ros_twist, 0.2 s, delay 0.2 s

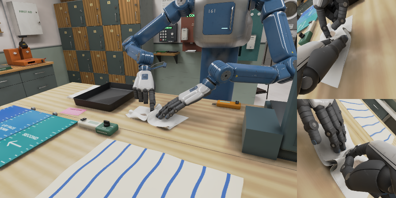R 662 -262 15, 0 0 -100, 92 39 0, 0, tips 46 111 134, 41 156 173, 8 57 91, -14 54 83, -31 53 77. L 672 -41 -15, 0 -1 -100, -38 92 -1, 42, tips 79 -148 105, 38 -204 137, 6 -218 144, -25 -205 138, -57 -174 121. Camera 1476 151 417, -83 -42 -37, -44 90 -4

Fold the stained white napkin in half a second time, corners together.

right_twist: {linear: {x: -0.002, y: -0.021, z: 0.001}, angular: {x: 0.00, y: 0.00, z: 0.00}}
right_gripper: {position: 0.000}
right_thumb: {thumb_x: 0.000, thumb_y: 0.000, thumb_z: 0.000}
right_index: {index_x: 0.000, index_y: 0.000, index_z: 0.000}
right_middle: {middle_x: 0.000, middle_y: 0.000, middle_z: 0.000}
right_ring: {ring_x: 0.000, ring_y: 0.000, ring_z: 0.000}
right_little: {little_x: 0.000, little_y: 0.000, little_z: 0.000}
left_twist: {linear: {x: 0.003, y: 0.023, z: -0.001}, angular: {x: 0.00, y: 0.00, z: 0.00}}
left_gripper: {position: 0.041}
left_thumb: {thumb_x: 0.000, thumb_y: 0.000, thumb_z: 0.000}
left_index: {index_x: 0.000, index_y: 0.000, index_z: 0.000}
left_middle: {middle_x: 0.000, middle_y: 0.000, middle_z: 0.000}
left_ring: {ring_x: 0.000, ring_y: 0.000, ring_z: 0.000}
left_little: {little_x: 0.000, little_y: 0.000, little_z: 0.000}
